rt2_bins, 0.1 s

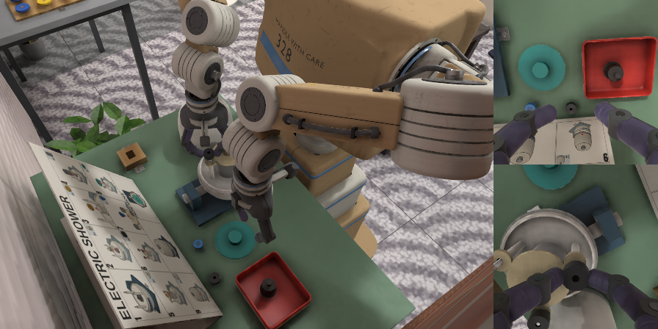R 343 -3 173, 0 0 -100, 86 -51 0, 18, tips 0 -18 145, 0 17 146. L 371 202 186, 0 0 -100, 1 100 0, 33, tips 0 25 146, 0 -25 146. Base. Camera 565 477 831, -33 -49 -80, -83 56 0

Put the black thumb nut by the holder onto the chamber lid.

0 128 128 126 128 128 128 249 128 128 128 128 128 128 128 128 128 128 128 128 188 128 128 128 128 128 128 128 128 128
